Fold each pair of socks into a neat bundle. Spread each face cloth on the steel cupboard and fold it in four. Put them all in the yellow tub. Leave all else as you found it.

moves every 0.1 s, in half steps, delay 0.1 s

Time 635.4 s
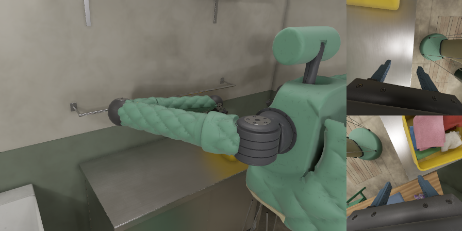C524 R663674618491600502462495592070e779578560 L559674564505600507538505408069e454604488

hold
hold
hold
hold
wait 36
done
